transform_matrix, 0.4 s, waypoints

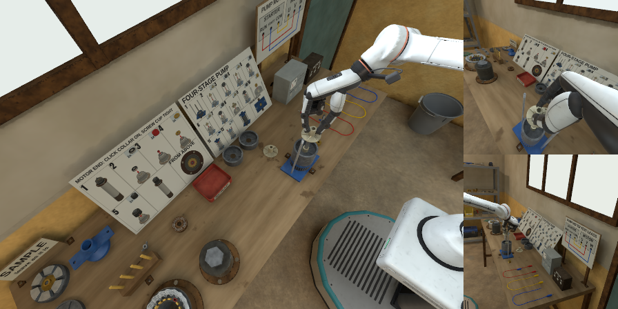R 590 35 238, -15 37 -92, 89 45 3, 6, tips 22 47 176, 23 84 178, 9 64 89, -15 61 80, -31 59 72. Base. Camera 468 521 802, 40 -36 -84, -75 -66 -8
matrix: -0.421 0.895 -0.148 0.590 0.816 0.445 0.368 0.035 0.395 0.034 -0.918 0.238; gripper: 0.006; thumb: 0.022 0.047 0.176; index: 0.023 0.084 0.178; middle: 0.009 0.064 0.089; ring: -0.015 0.061 0.080; little: -0.031 0.059 0.072
base: 0.000 0.000 0.000

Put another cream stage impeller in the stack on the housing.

matrix: -0.421 0.896 -0.145 0.590 0.819 0.443 0.365 0.035 0.391 0.035 -0.920 0.227; gripper: 0.000; thumb: 0.024 0.066 0.170; index: 0.026 0.065 0.172; middle: 0.009 0.063 0.090; little: -0.030 0.059 0.073
